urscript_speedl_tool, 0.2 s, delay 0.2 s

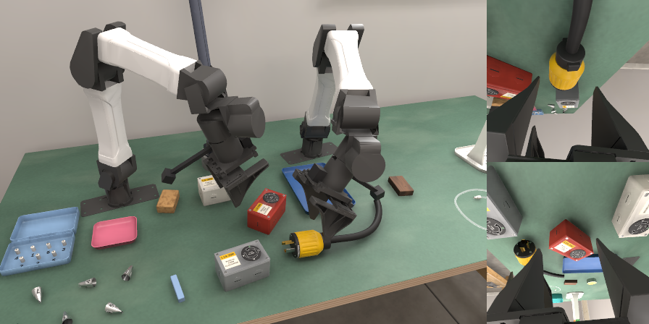R -36 475 594, 32 93 16, -47 2 88, 75. L 164 520 539, -50 84 -21, 19 -14 -97, 75. Camera 594, 0 55 83, 100 1 0

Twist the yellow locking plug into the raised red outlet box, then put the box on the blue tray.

speedl(in_tool([0.000, 0.000, 0.000, 0.00, 0.00, 0.00]), a=5) # right
rq_move(0) # right
speedl(in_tool([0.015, -0.005, 0.091, 0.00, 0.01, 0.02]), a=5) # left
rq_move(1) # left
